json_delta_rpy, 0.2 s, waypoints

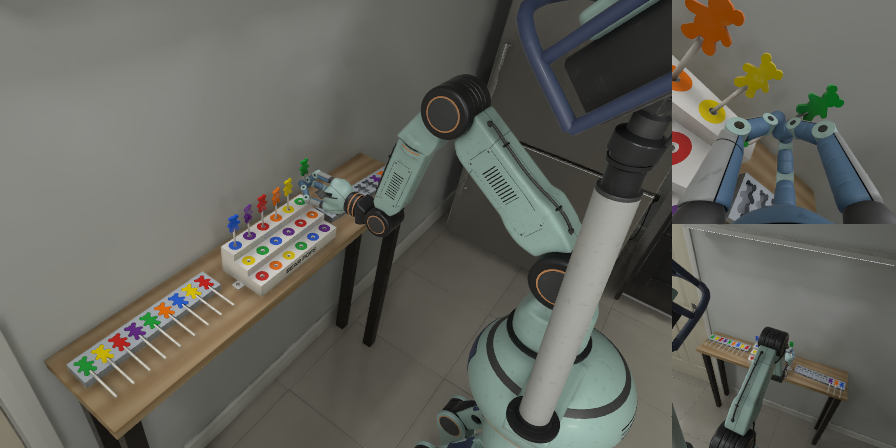R 641 -2 146, 100 2 -8, 6 -89 45, 1, tips 0 -7 146, -7 -2 133, -8 7 146. Base. Camera -58 828 908, 44 -63 -64, -77 -63 9

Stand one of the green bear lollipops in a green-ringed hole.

{"arm": {"position": {"x": 4.5, "y": 7.7, "z": -1.2}, "rotation": {"roll": 1.3, "pitch": -4.5, "yaw": 0.6}, "thumb": {"thumb_x": 0.0, "thumb_y": 11.6, "thumb_z": -6.5}, "index": {"index_x": 1.4, "index_y": -1.8, "index_z": 1.0}, "middle": {"middle_x": 10.0, "middle_y": -9.4, "middle_z": -7.5}}}
